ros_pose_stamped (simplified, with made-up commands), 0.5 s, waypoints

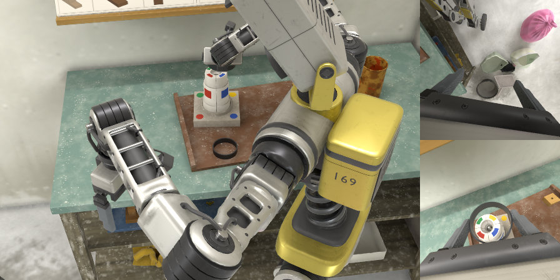R 467 -387 233, 39 -65 -66, -88 -48 -4, 88. L 270 343 433, 0 0 -100, 0 100 0, 110. Base. Camera -193 820 1216, 36 -62 -70, -87 -49 -2
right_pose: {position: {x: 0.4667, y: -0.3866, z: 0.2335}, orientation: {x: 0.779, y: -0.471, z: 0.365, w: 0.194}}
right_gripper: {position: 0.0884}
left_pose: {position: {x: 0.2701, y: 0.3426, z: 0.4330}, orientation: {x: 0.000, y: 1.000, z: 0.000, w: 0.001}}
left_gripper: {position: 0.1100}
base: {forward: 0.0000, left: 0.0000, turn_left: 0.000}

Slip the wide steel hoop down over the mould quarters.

right_pose: {position: {x: 0.4842, y: -0.3792, z: 0.2132}, orientation: {x: 0.790, y: -0.420, z: 0.395, w: 0.209}}
right_gripper: {position: 0.0785}
left_pose: {position: {x: 0.2700, y: 0.3427, z: 0.4334}, orientation: {x: 0.000, y: 1.000, z: 0.000, w: 0.001}}
base: {forward: 0.0001, left: 0.0000, turn_left: 0.000}
